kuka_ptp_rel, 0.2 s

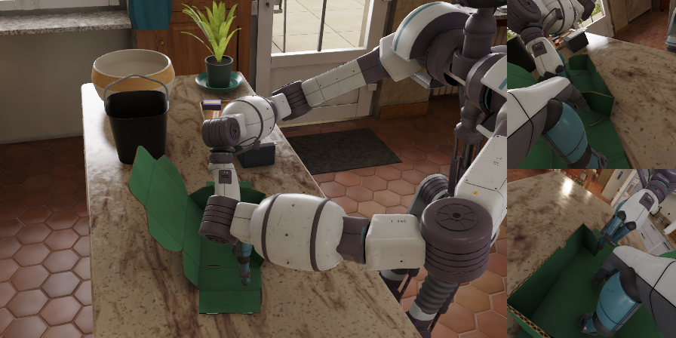R joints 53 34 -51 96 75 -71 -31, 647 -44 23, 0 1 -100, 24 97 1, 37, tips 21 19 153, 21 98 155, 9 54 93. L joints 84 39 -90 79 119 -73 -69, 658 138 47, -14 7 -99, 24 97 3, 61, tips 21 -3 153, 21 -114 155, 9 -54 93. Torso joints 569. Base. Camera 947 1042 938, -27 -79 -55, -95 30 3

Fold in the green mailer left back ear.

R: PTP_REL {A1 0.06, A2 0.07, A3 0.08, A4 0.01, A5 0.09, A6 -0.01, A7 -0.09}
R: GRIP(40.3)
L: PTP_REL {A1 0.23, A2 2.46, A3 -0.02, A4 1.13, A5 -0.19, A6 2.79, A7 -3.58}
L: GRIP(60.8)
